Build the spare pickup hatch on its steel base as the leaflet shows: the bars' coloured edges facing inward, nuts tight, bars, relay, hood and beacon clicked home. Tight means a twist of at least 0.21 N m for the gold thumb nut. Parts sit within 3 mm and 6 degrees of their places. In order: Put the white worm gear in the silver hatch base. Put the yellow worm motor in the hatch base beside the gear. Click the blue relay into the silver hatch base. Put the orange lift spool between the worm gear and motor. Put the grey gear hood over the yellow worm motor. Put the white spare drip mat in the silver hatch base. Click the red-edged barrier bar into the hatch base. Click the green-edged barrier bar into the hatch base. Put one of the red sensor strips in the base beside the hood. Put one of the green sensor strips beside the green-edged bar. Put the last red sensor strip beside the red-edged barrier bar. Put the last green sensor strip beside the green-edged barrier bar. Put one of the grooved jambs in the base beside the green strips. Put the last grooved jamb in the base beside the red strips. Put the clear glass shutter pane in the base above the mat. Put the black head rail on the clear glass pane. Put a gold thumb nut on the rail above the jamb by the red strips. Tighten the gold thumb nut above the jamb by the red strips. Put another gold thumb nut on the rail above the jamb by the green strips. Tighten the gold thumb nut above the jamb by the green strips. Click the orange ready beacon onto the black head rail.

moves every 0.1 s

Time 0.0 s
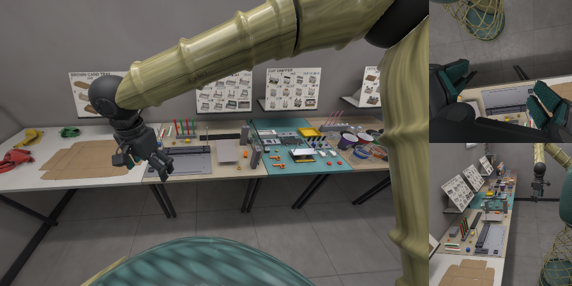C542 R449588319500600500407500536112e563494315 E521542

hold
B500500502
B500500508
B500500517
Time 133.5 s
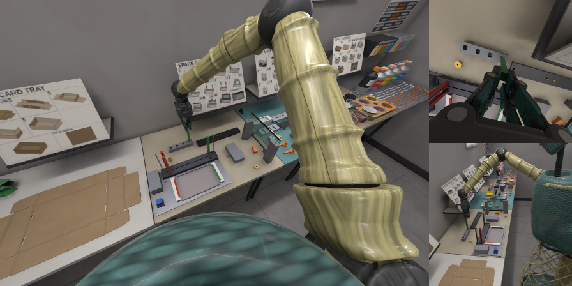C548 R457641414500600499591501542011e539513361 E489548

R499472499
R499482500
R500494500
hold
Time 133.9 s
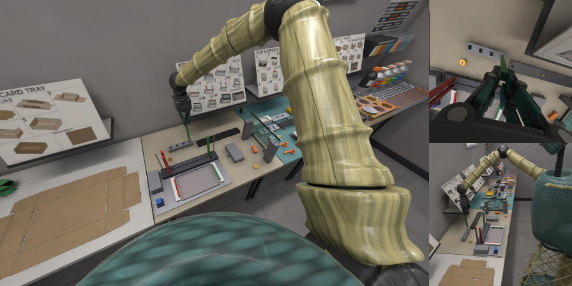C548 R457633414500600500591500542011e540509359 E489548

hold
hold
hold
R501499482
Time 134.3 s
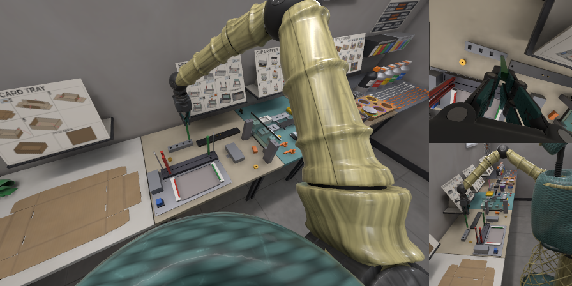C548 R457633414500600500591500542011e540509359 E489548

R504498462
R510497447
R518497440e509468479
R532499445
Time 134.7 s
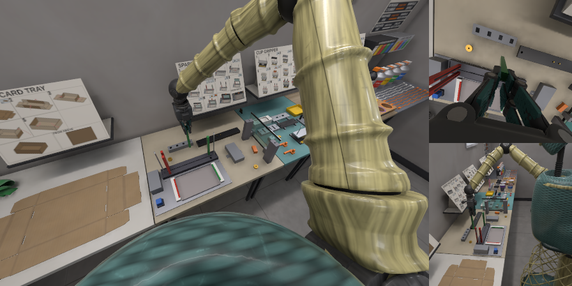C548 R461632393500600501591500542011e543498352 E489548

R546500456
R558501472499501500500
R563502486
R551507495e535496493
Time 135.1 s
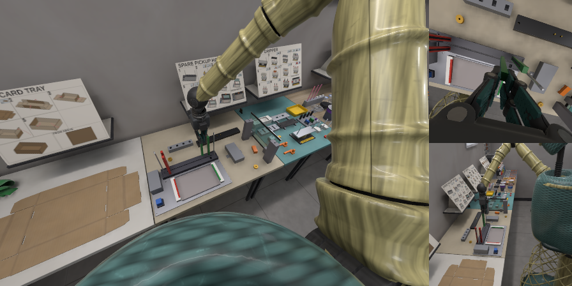C548 R484633380499600501591501541011e560489344 E489548

R534512499e519501498
R516508500e508502500
R505502500e502500500
hold
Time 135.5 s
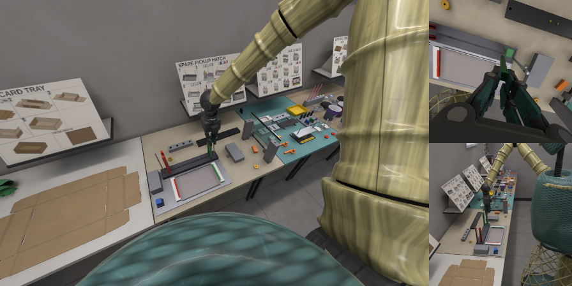C548 R494636379500600500591500541011e566489344 E489548

hold
hold
hold
R499501500
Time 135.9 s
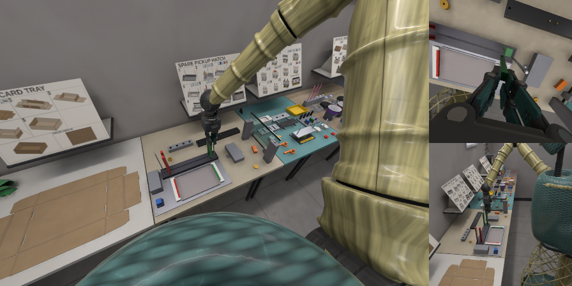C548 R494636379500600500591500541011e566489344 E489548

R499503500
R499505500
R499506500
R500505500
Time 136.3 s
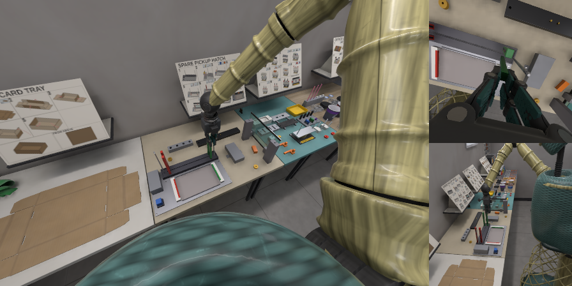C548 R494638379500600500591500541011e565490345 E489548

R500505500
R500505499
R499506499
R499506500
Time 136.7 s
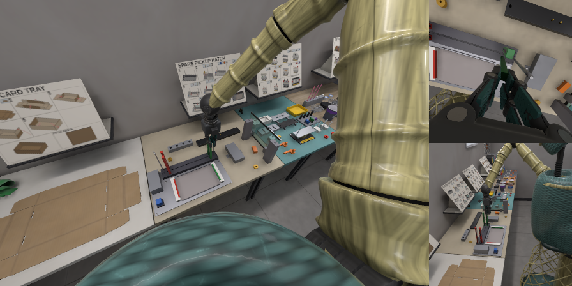C548 R494641379500600500591500541011e563491346 E489548

R500505500
R500504500
R500505499
R499505500
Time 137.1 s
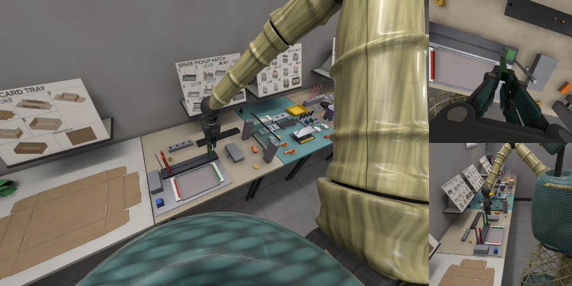C548 R494643379500600500591500541011e562492347 E489548

R499505500
R500500500
hold
R500500500
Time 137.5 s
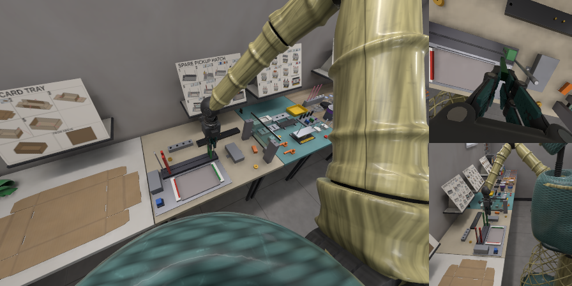C548 R494643379500600500591500541011e562492347 E489548

hold
hold
hold
R500500500500500500510
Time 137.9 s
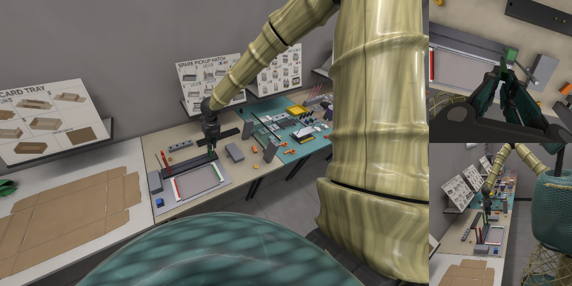C548 R494643379500600500591500541011e562492347 E489548

R500500500500500500509
hold
hold
R499499500
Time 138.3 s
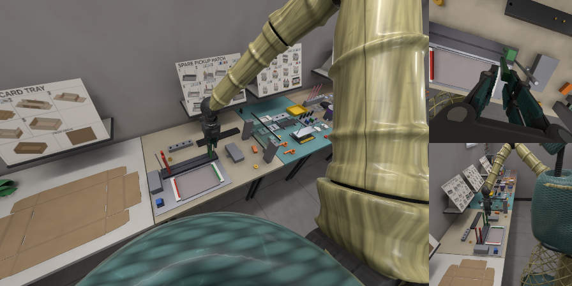C548 R494643379500600500591500541020e562492347 E489548

R500489500
R502477500
R518474502
R538479505500501500500
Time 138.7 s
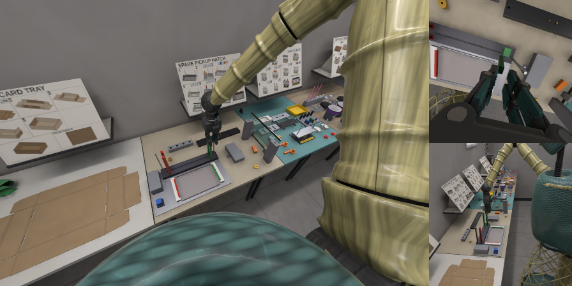C548 R497636380500600500591500541020e569489344 E489548

R553488510500502500500e548496484
R559496513499503500540e548501486
R558499518499503500540
R555499524500503499540
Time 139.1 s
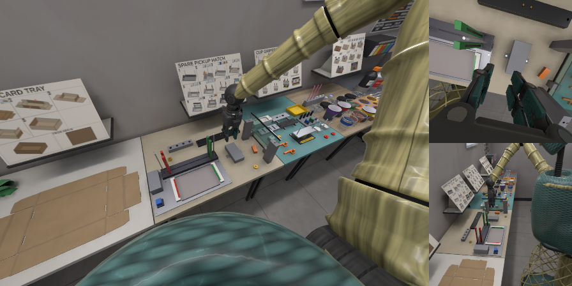C548 R521633385499600500593501538049e591490337 E489548

R552499532500503499500
R548500539500503499500
R541501547
R534501552501502499500e510519509
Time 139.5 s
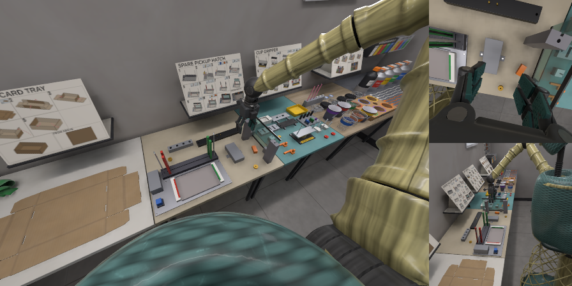C548 R540633399499600499594501534066e607498336 E489548

R527501555501503499500
R523503555500503499500
R517509545
R511515531501501499500
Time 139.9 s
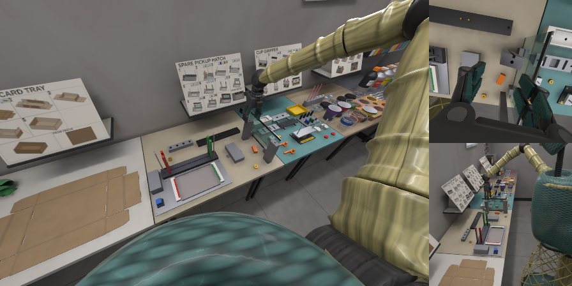C548 R554635424499600498595501531066e608508343 E489548

R504511516
R499503505
hold
hold
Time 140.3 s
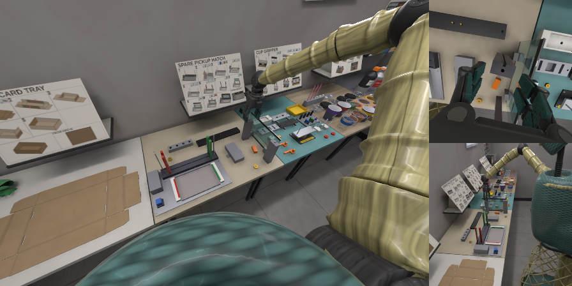C548 R555637428500600499595500530066e607510345 E489548

hold
hold
R500511500
R501521499
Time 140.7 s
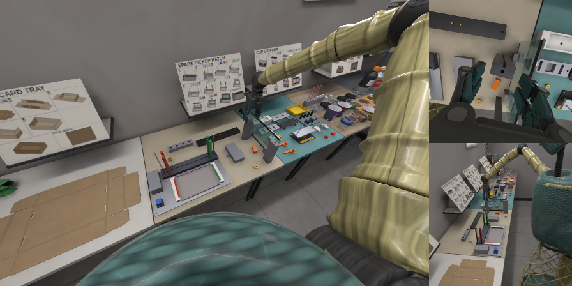C548 R555639428500600500595500530066e606511346 E489548

R501523499
R500519500
R499515500
R499513499e496505505
